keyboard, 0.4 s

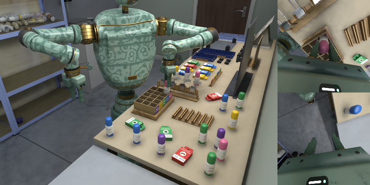R -297 510 898, 1 100 1, 79 0 -61, 51. L 158 569 1156, -1 100 1, 23 1 -97, 31. Base. Camera 697, -1 48 88, 100 2 0

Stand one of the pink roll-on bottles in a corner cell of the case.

L> a1 f31 s1 x5
